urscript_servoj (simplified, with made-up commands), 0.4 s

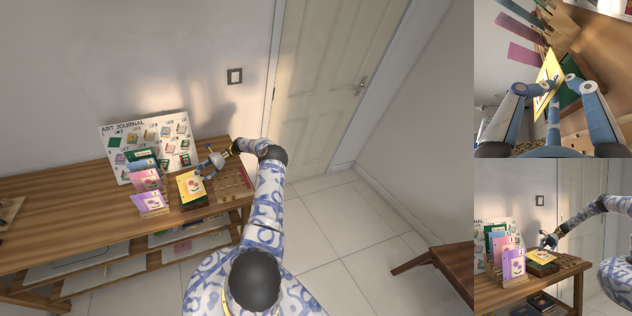R joints -122 -79 -139 62 21 78 57, 579 -140 913, 22 90 -37, -8 -37 -93, 8, tips 0 -4 143, 14 6 147, -13 10 147. Torso joints 573. Base. Camera 3 98 1600, 55 -46 -70, -65 -76 0
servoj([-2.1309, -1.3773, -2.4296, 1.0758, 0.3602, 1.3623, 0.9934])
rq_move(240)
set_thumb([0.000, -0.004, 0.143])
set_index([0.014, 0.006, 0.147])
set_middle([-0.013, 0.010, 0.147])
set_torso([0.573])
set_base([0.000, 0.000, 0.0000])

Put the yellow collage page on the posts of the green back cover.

servoj([-2.1049, -1.3597, -2.4134, 1.1284, 0.3401, 1.2965, 1.1381])
rq_move(255)
set_thumb([0.000, 0.002, 0.139])
set_index([0.013, -0.001, 0.145])
set_middle([-0.012, 0.005, 0.145])
